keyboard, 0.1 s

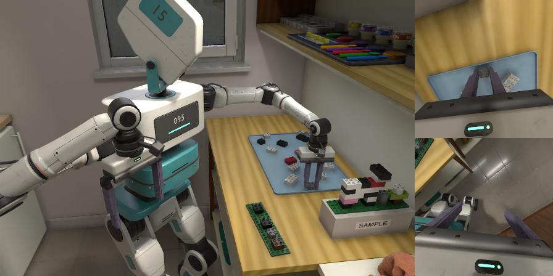R -187 512 627, 0 100 0, -64 0 -77, 128. L 408 751 1046, 0 100 0, -100 0 0, 31. Base. Camera 775, -1 45 89, 100 2 0

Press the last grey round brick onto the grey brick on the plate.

L> x11
